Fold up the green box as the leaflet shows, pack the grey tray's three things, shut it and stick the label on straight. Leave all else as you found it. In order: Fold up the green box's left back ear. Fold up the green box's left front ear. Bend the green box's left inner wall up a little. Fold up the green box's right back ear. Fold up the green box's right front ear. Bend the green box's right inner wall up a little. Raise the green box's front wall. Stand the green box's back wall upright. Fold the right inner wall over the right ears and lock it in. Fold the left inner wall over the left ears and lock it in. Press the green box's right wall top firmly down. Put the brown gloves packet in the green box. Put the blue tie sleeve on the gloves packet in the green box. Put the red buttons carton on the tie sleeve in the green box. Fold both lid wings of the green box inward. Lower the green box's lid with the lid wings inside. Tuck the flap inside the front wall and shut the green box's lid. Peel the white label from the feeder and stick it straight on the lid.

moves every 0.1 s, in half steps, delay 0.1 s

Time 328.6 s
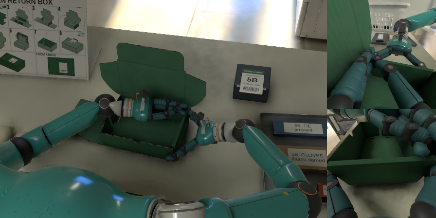C549 R495757447412538530532500595126t500404631i512603628m488595633e568717360 L499743456598516494493502400000t500477641i512476658m488486655e377741421

Rt500501501i500496504m500501500 Lt500489492m500524492
Rt500503501i500493506m500499501 Lt500489491
Rt500502500i500492506m500497501 Lt500488491i500509499m500523492
Rm500496502 Lt500487490i500507499m500522493
Ri500495504 Lm500521494
R496500500 Lt500487489i500504500m500520495
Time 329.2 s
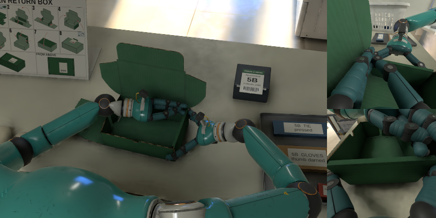C549 R495757447412538530532500595126t500406632i512601629m488593634e568717360 L499743456598516494493502400000t500477641i512476658m488486655e377741421

Lt500486488m500519497
Lt500490492i500504500m500519497
Rt500502502m500499501 Lt500486488m500517497
Lt500485489i500509499m500522494
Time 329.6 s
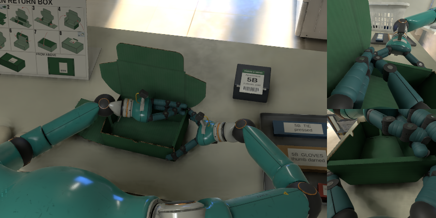C549 R495757447412538530532500595126t500406632i512602629m488593634e568717360 L498743455598516493493502400000t500478641i512475658m488485657e377741421

Lt500488492i500507499m500521491
R497500501 Lt500486491m500522490
R497498501 Lt500484489i500504500
Lt500487491i500508499m500523490
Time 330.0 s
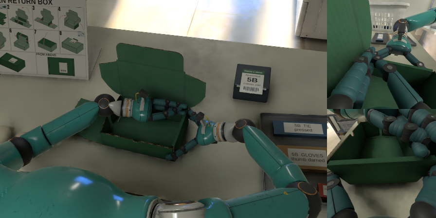C549 R495757447412538529532500595126t500406632i512602629m488594634e568717360 L498743456598516494493502400000t500478642i512477658m488486656e377741421

Rm500498501 Li500508499m500521491
Lt500489493i500507500m500520492
Li500508499m500519493
R497500501
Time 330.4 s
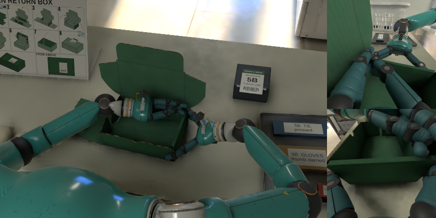C549 R495757447412538529532500595126t500406632i512601629m488593634e568716360 L499743456598516494494502400000t500476642i512474658m488486654e377741421

Lt500491494m500519493
Lt500492495i500509499
Li500510499
Rt500501501
Lm500519493
hold
Li500509499
Lm500519493
hold
Li500510499
Lt500493494
hold
Lt500492495m500519492
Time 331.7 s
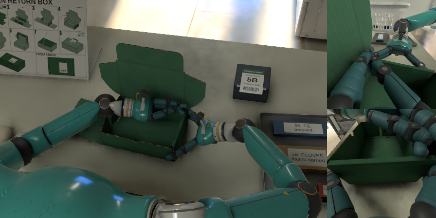C549 R495757447412538529532500595126t500405632i512601629m488593634e568717360 L499743456598516494493502400000t500475641i512475658m488486653e377741421

Lt500489493i500509499m500519493
hold
Rt500503502i500495504m500497502 L496524495t500491494
L497520496i500510499
